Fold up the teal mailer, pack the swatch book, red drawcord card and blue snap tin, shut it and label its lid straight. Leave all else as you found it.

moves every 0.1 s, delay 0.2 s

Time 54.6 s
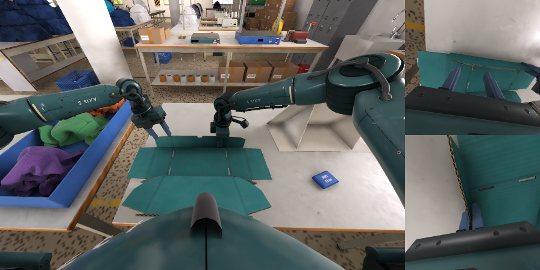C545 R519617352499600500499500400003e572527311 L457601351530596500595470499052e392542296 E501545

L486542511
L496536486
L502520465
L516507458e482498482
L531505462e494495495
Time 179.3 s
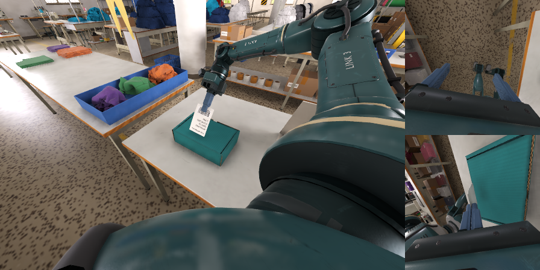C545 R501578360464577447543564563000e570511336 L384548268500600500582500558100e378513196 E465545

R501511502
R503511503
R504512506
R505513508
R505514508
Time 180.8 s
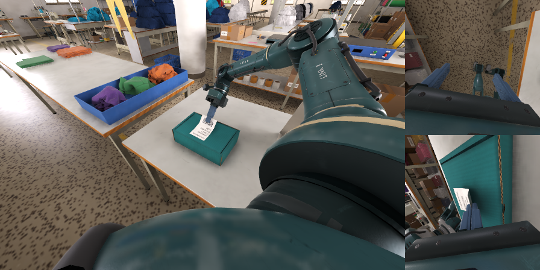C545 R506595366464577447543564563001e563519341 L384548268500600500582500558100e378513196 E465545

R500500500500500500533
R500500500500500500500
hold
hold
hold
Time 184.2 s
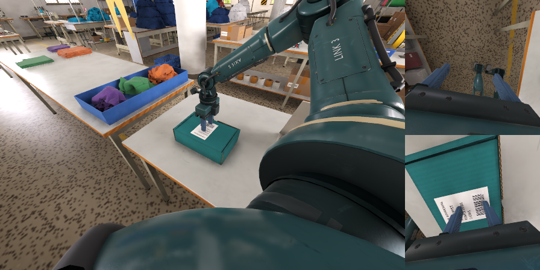C545 R505602366499600500556501583047e559503336 L384548268500600500582500558100e377513196 E465545

R491496486e502502501
R493507489e499505503
R497512496e496506504
R500503500
R499493499
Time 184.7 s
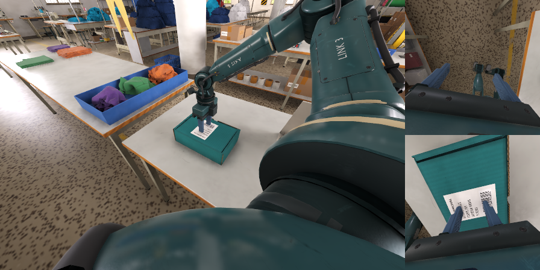C545 R503600362500600500556500583047e559503336 L384548268500600500582500558100e378513196 E465545

R495492493
R491497486e498499500
R492506489e499508504
R497513496e499510505
R500510500e498508504
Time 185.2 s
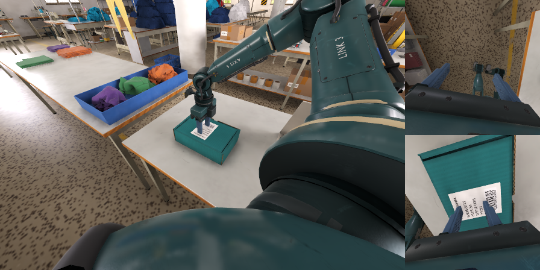C545 R501599359500600500556500583047e559503335 L384548268500600500582500558100e378513196 E465545

R500507501
hold
hold
R501490501501500499513
R501474500
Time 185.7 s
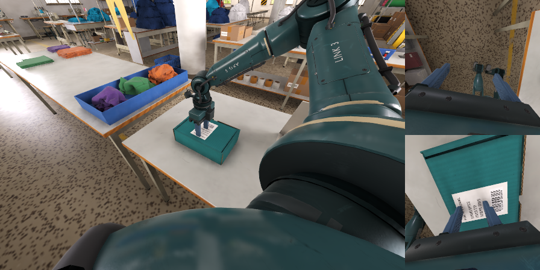C545 R500601358499600500556501583047e559505337 L384548268500600500582500558100e377513196 E465545

R501462497501500500500
R503461492
R506463488
R508468485
R506480489
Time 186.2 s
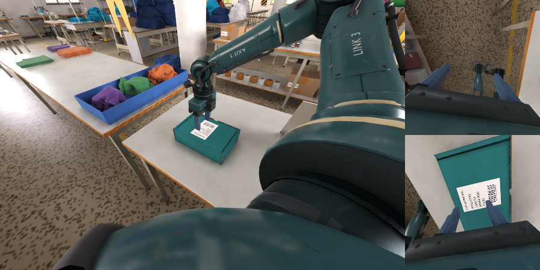C545 R501588356500600500556500583060e564500333 L384548268500600500582500558100e378513196 E465545

R502493495
R500500500
hold
hold
hold
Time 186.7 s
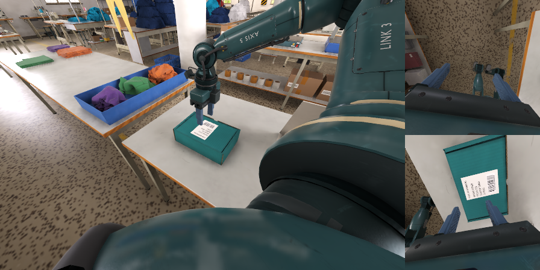C545 R503580351500600500556500583060e569496328 L384548268500600500582500558100e378513196 E465545

R506486489500500500540
R512471478
R515463472
R516464472e527497482
R515464473
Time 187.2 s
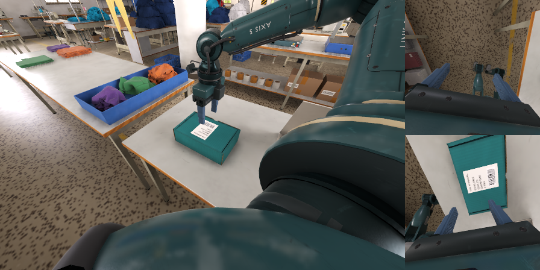C545 R507570344500600501556500583080e576494323 L384548268500600500582500558100e377513196 E465545

R514467475499501500500
R509479484
R504492494
hold
hold
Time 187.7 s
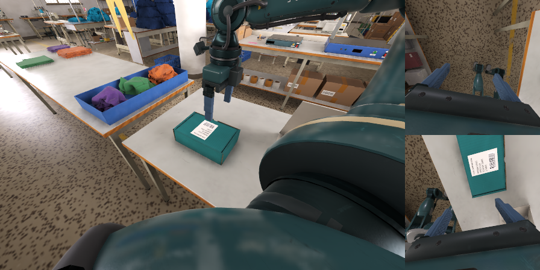C545 R513557335499600501556500583100e585493317 L384548268500600500582500558100e377513196 E465545

hold
hold
hold
hold
hold
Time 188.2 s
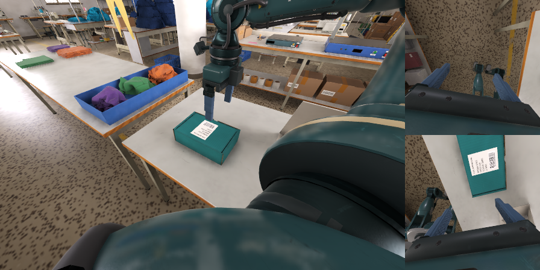C545 R513557335500600500556500583100e585493316 L384548268500600500582500558100e378513196 E465545

hold
hold
hold
hold
hold
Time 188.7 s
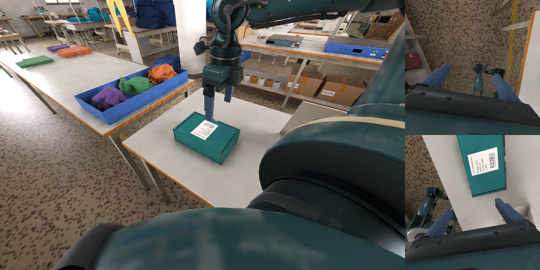C545 R513557335500600500556500583100e585493316 L384548268500600500582500558100e378513196 E465545

done
